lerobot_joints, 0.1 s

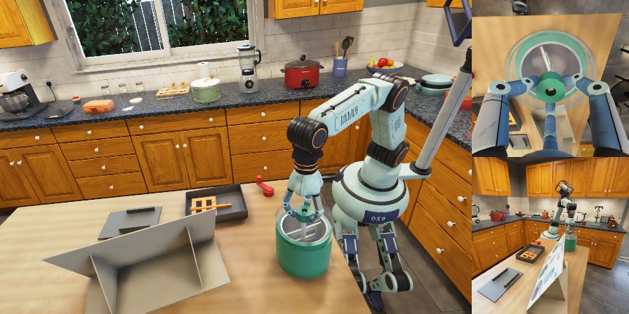R joints 51 22 69 9 82 -26, 355 -408 192, 0 0 -100, 90 -44 0, 40, tips 0 -28 145, 25 14 146, -23 13 145. Torso joints 166. Base. Camera 953 -533 742, -86 -8 -51, -4 100 -9
{"j1.pos": 51.2, "j2.pos": 22.5, "j3.pos": 68.9, "j4.pos": 9.1, "j5.pos": 81.7, "j6.pos": -25.9, "grip.pos": 28, "thumb_x.pos": 0.0, "thumb_y.pos": -28.2, "thumb_z.pos": 145.4, "index_x.pos": 25.1, "index_y.pos": 14.0, "index_z.pos": 145.8, "middle_x.pos": -22.8, "middle_y.pos": 13.3, "middle_z.pos": 145.1, "t1.pos": 166.4, "forward.pos": 0.0, "left.pos": 0.0, "turn_left.pos": 0.0}

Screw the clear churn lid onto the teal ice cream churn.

{"j1.pos": 51.2, "j2.pos": 22.5, "j3.pos": 69.7, "j4.pos": 9.1, "j5.pos": 80.9, "j6.pos": -26.0, "grip.pos": 17, "thumb_x.pos": 0.0, "thumb_y.pos": 0.4, "thumb_z.pos": 130.7, "index_x.pos": -10.1, "index_y.pos": -8.5, "index_z.pos": 119.8, "middle_x.pos": 9.3, "middle_y.pos": -5.6, "middle_z.pos": 123.1, "t1.pos": 166.4, "forward.pos": -0.1, "left.pos": 0.0, "turn_left.pos": 0.0}
